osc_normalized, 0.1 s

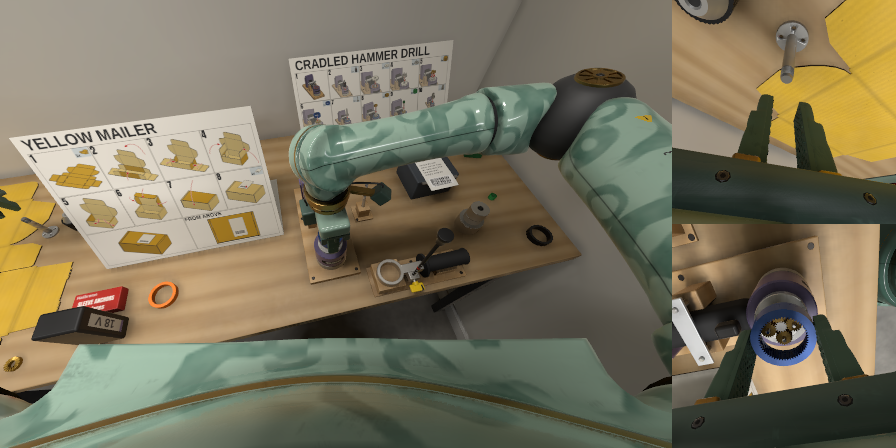R 346 9 126, 0 -1 -100, -98 -22 0, 50. L 430 741 104, 32 28 -91, -67 74 -1, 20. Base. Camera 115 0 556, 51 -1 -86, -1 -100 0

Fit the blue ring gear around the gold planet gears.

[0.004, 0.004, -0.012, 0.000, 0.000, 0.000, 0.28, 0.000, 0.000, 0.000, 0.000, 0.000, 0.000, 0.63, 0.000, 0.000, 0.000]
